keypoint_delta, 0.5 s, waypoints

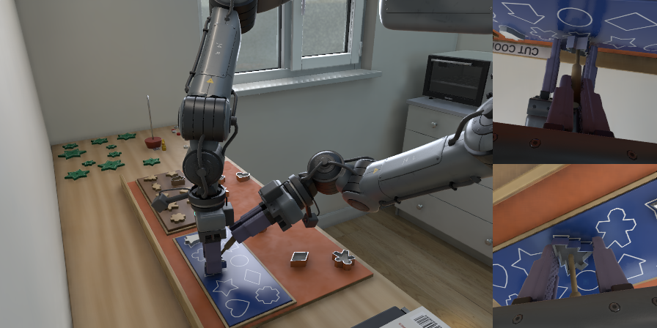R -81 462 615, 0 100 0, -23 0 97, 41. L -26 406 623, -85 49 -20, 23 0 -97, 11. Base. Camera 499, -1 39 92, 100 3 0

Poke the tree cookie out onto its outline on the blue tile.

R500500500498500509503499490 L498503498497500511502500490 B500500500
